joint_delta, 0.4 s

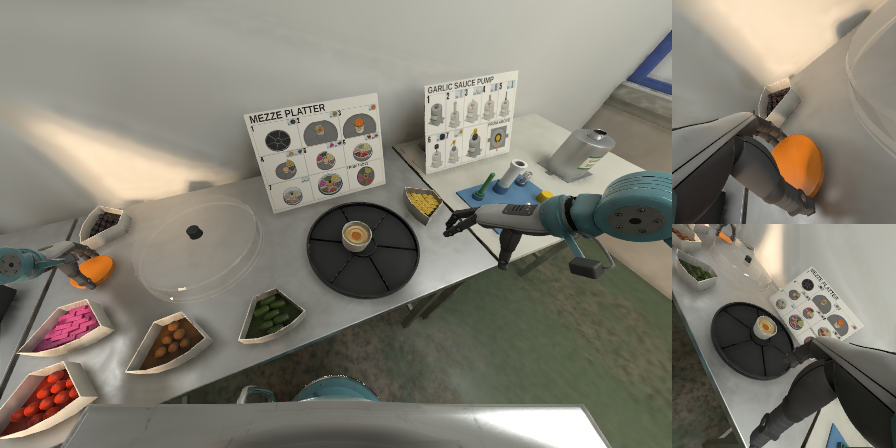R joints 59 86 -61 129 82 -47 1, 401 -290 172, 0 0 -100, 74 68 0, 96, tips 15 -12 123, 24 104 125, 6 107 125. L joints -1 58 12 77 46 -50 22, 422 654 24, 0 0 -100, -82 -57 0, 86, tips 15 4 124, 24 -97 126, 6 -97 125. Torso joints 299. Base. Head 0 52. Camera 147 0 567, 62 0 -78, 0 -100 0

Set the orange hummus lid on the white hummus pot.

R500500500500500500500499t500500500i500502500m500500500 L464537553555525446518485t500486502i499507501m500507500 E500500
